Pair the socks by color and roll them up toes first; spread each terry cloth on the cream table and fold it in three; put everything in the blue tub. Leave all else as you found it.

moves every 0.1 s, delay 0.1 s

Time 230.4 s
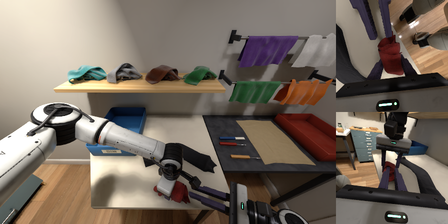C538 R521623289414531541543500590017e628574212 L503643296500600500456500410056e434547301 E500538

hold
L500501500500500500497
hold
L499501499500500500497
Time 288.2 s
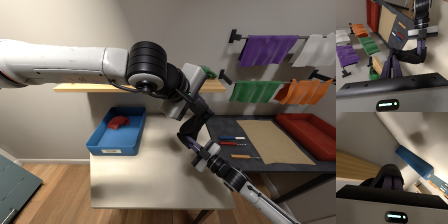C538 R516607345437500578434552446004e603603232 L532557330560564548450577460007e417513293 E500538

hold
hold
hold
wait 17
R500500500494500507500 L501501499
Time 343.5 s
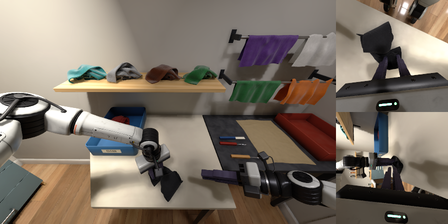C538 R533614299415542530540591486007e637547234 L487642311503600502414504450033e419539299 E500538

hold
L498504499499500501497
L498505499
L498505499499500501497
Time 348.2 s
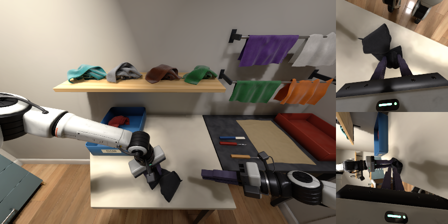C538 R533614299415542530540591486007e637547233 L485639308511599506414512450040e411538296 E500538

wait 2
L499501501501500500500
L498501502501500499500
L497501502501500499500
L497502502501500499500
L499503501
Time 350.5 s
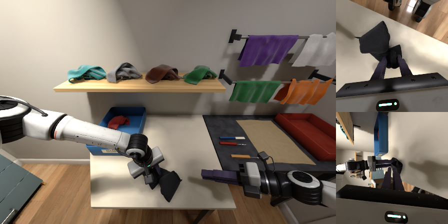C538 R533614300415542530540591486007e637547234 L484642310512599508415514450040e410539296 E500538

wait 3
L500504500500500499497
L500504500500500499508
hold
hold
L500504500501500499508
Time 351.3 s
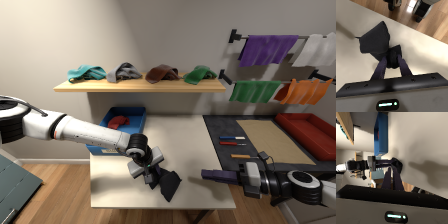C538 R533614299415542530540591486007e637547234 L484642310512599507415514450039e410539296 E500538

L500504501501500499508
hold
hold
L500504500
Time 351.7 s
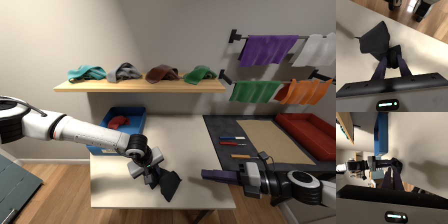C538 R533614300415542530540591486007e637547234 L484642310513599508415515450038e410539296 E500538

L500503500500500500497
hold
L500504500500500499497
hold
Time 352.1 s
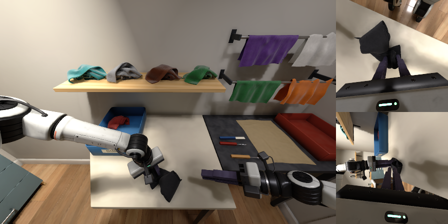C538 R533614299415542530540591486007e637547234 L484642310512599508415514450033e410539296 E500538

L500504500500500500497
hold
L500504500500500500497
hold
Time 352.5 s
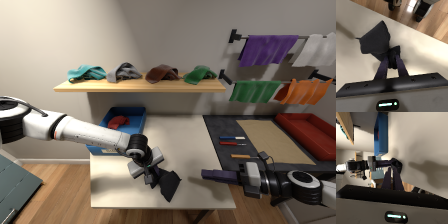C538 R533614299415542530540591486007e637547234 L484642310512599508415515450028e410540296 E500538

L500504500500500499497
hold
L500504500500500500497
hold
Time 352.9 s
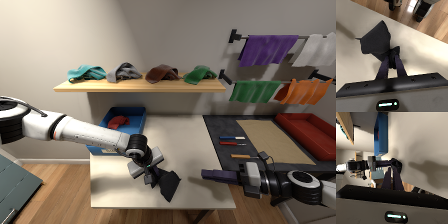C538 R533614300415542530540591486007e637547234 L484642310513599508415515450022e410540296 E500538

L500504500500500500497
hold
L499504499500500500497
hold
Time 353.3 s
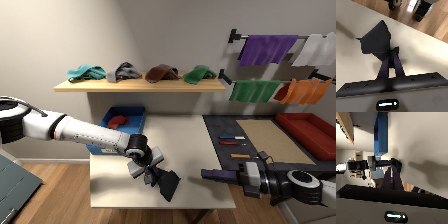C538 R533614299415542530540591486007e637547234 L484642310513599508415515450017e410540296 E500538

L499504499499500500497
hold
L499505500500500501497
hold
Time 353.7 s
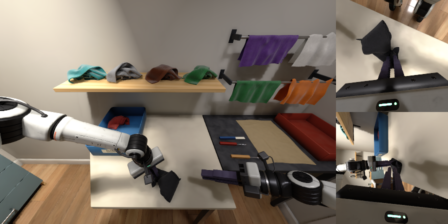C538 R533614299415542530540591486007e637547234 L484642310513599508415516450012e410540296 E500538

L498505499499500500497
L498505499499500500500
hold
hold
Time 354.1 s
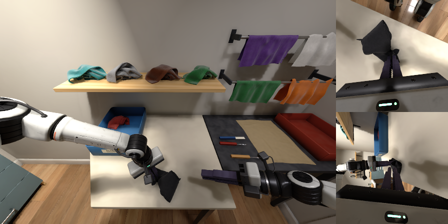C538 R533614299415542530540591486007e637547234 L484642310514599508415516450006e409540295 E500538

hold
L498505499499500501508
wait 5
L498504499500500501492
hold
hold
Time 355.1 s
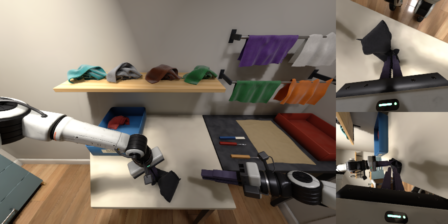C538 R533614299415542530540591486007e637547234 L484642310514599508415516450006e410540296 E500538

hold
L498505499499500501497
hold
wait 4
L498500499
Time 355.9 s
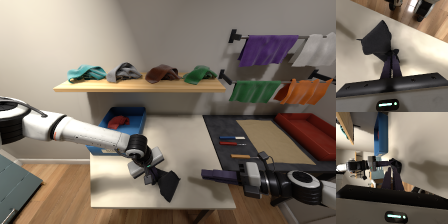C538 R533614299415542530540591486007e637547234 L484642310514599508415516450005e410540296 E500538

L498494500500500500500
L499487502500499499500
L500481503501498498500
L501479504501498498500
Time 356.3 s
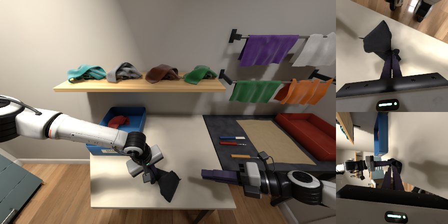C538 R533614299415542530540591486007e637547233 L484638310514599509415517449005e408538295 E500538

L501479506501497498500
L500479507501497497500
L500480507502497497500
L501484506
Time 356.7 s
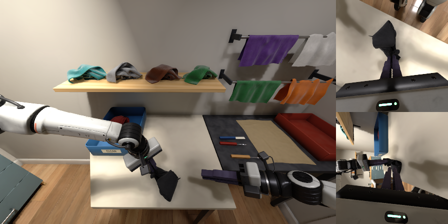C538 R533614299415542530540591486007e637547233 L484628313518598511418521447005e404534293 E500538

L501489505501498499500
L500494503
hold
hold
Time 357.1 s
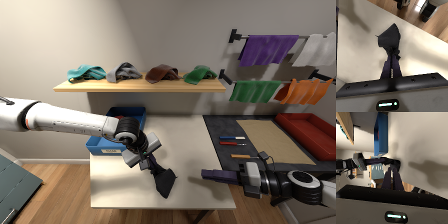C538 R533614299415542530540591486007e637547233 L484624314519597513420523445005e403531292 E500538

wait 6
L500492504501498498500
L500483508503497497500e493491495
L500473512504495495500e490486492
L499467515505493494500
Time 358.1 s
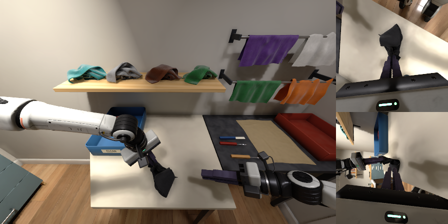C538 R533614299415542530540591486007e637547233 L484621316521597516422526444005e401530291 E500538

L499463516505493494500
L499462515505493494500
L499463514505492493500
L499463512506492493500
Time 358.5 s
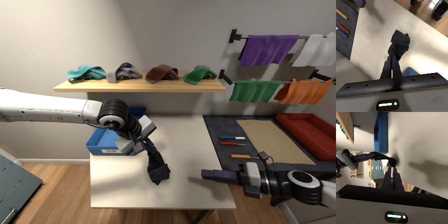C538 R533614299415542530540591486007e637547233 L484605323527593525431537438005e395524286 E500538

L499462511506492494500e492485489
L498461511506490495500
L498461510507488496500
L497462510507487497500
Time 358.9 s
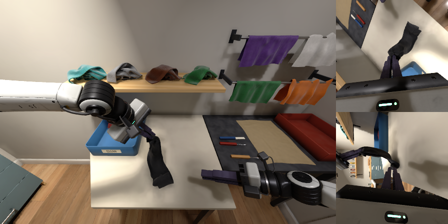C538 R533615299415542530540591486007e637547234 L483588328532587537443549434005e391518281 E500538

L497461509507487497500
L497461508507487496500
L497460508507486496500e504480493
L497460508507486497500
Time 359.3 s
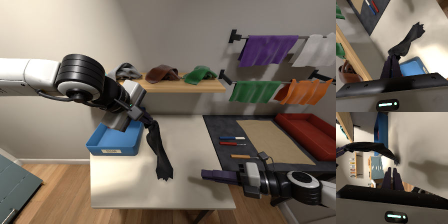C538 R533615299415542530540591486007e637547234 L482571332527581552460559430005e391512278 E500538

L497460507507487497500
L497460507507487496500
L497460507507486496500
L497460506506486497500e514478495
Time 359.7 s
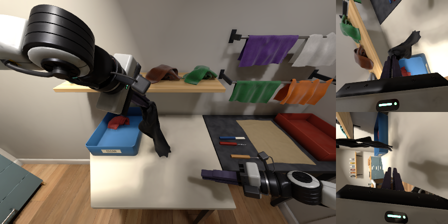C538 R533614299415542530540591486007e637547233 L480553335519574565478568430005e394503275 E500538

L497461505504487499500e516476494
L497461505503488500500
L497461505502488500500
L497462505502488500500
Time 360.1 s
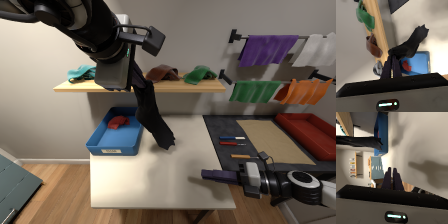C538 R533614299415542530540591486007e637547234 L479535337507569572493573432005e401493273 E500538

L497462504502488500500
L497461503502488500500
L497461504502488500500
L497461504502487501500
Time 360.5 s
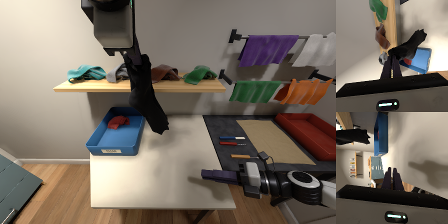C538 R533614299415542530540591486007e637547233 L478518339494567574506574433005e410485272 E500538

L497461503502487501500e527482491
L497463502502488500500e526484490
L497469502502491500500
L498478502502494500500
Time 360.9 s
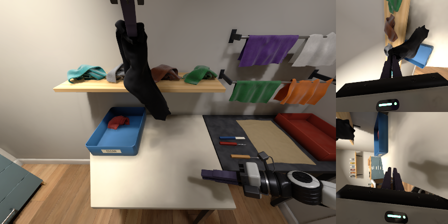C538 R533614299415542530540591486007e637547234 L476501340479566573518575437005e422478268 E500538

L499489502502496500500
hold
L500500500500500500500
hold
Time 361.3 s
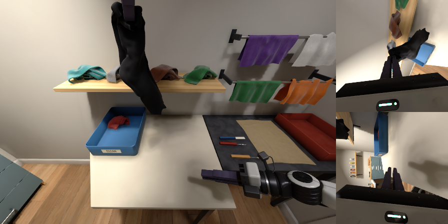C538 R533614299415542530540591486007e637547233 L476495341475564572522577440005e427476267 E500538

hold
L500500500
hold
hold
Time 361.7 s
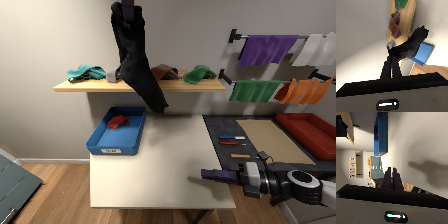C538 R533614299415542530540591486007e637547233 L476495341475565572521576439005e427476267 E500538

hold
hold
hold
hold
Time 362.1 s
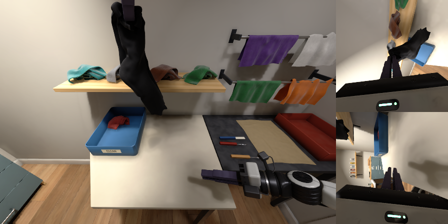C538 R533614299415542530540591486007e637547233 L476495341475565572521576439005e427476267 E500538

R500501500502500499500
R499501500504498498500
R499502499505497498500
R499503500507496497500
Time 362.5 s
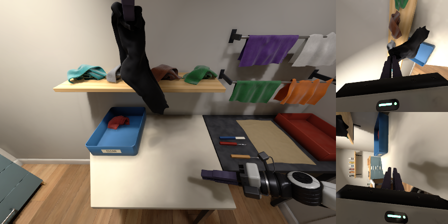C538 R533615299415543531541590489007e637547234 L476495341475565572521576439005e426476267 E500538

R499504500510494495500
R499504500512493494500
R499505500514492493500
R498506500516490492500
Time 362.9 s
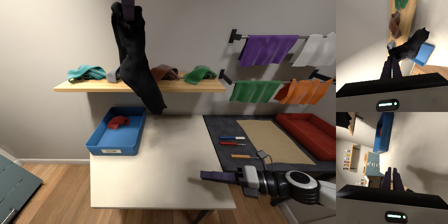C538 R532616299415544530548588505007e636548234 L476495341475565572521576439005e426476267 E500538

R498507501517489491500
R498507502519488490500
R499508502522487490500
R498508502524485489500
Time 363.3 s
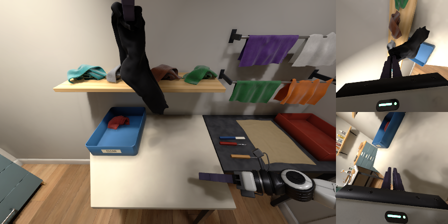C538 R532619300417548528556575536007e636550236 L476495341475565572521576439005e426476267 E500538

R498508502525484488500
R498508504527483488500
R498508506529482487500
R498508507531481486500
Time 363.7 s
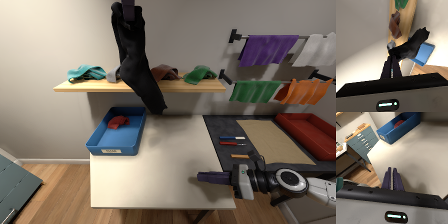C538 R531623301419552528553543573007e635552239 L476495341475565572521576439005e427476267 E500538

R498507509533481485500e498508503
R497507510534480485500
R497506510535478484500
R497505512537477483500
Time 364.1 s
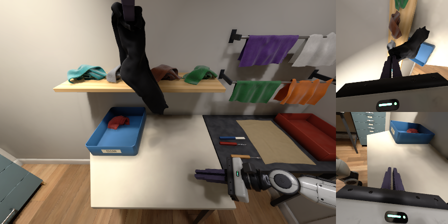C538 R530626305422555531530489595007e634556241 L476495341475565572521576439005e426476267 E500538

R496504513539477483500e496511504
R495503514540476482500e496513503
R495501515540476481500e496511504
R495499517542476480500e495510505
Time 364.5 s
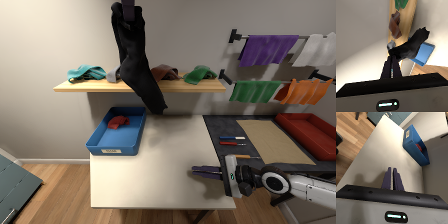C538 R528628310425556536487434574007e632560243 L476495341475565572521576439005e426476267 E500538

R494498518543476480500e495511504
R493496518544476479500e495512504
R493494518545476477500e495512503
R492492517546477476500
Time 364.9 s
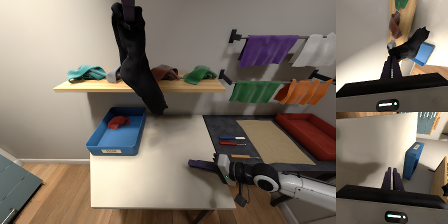C538 R525627318427552545446416509007e630565245 L476495341475565572521576439005e426476267 E500538

R492491517547477475500
R493490517548478474500
R492488517548478472500
R492487515549479471500e493514499
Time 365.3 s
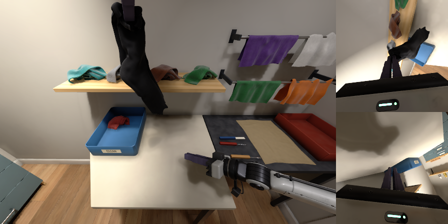C538 R521623326428544554431462438007e627570247 L476495341475565572521576439005e426476267 E500538

R493486515550481470500
R494487513550482469500
R493485512550483468500
R493485511550484467500
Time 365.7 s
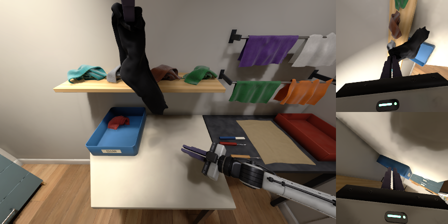C538 R518617332428533561456547423007e624576247 L476495341475565572521576439005e426476267 E500538

R494486509550486466500
R494486508550487465500
R494487507549489465500
R494487506549490465500e492515495
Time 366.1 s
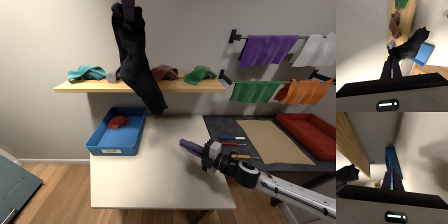C538 R515611336428522566510597479007e622580247 L476495341475565572521576439005e426476267 E500538

R494488504548491464500e492515494
R495489503547493464500e492513495
R496490503547494464500
R496492503546495464500
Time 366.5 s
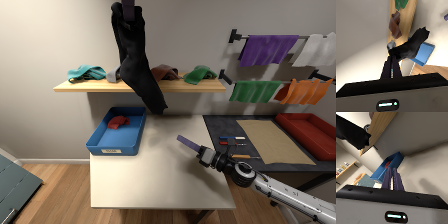C538 R513605338428511568557566549007e618585245 L476495341475565572521576439005e426476267 E500538

R497493503545496464500
R497494502543497464500e492510495
R497495501542498465500e493509495
R497497501541499465500e493509495
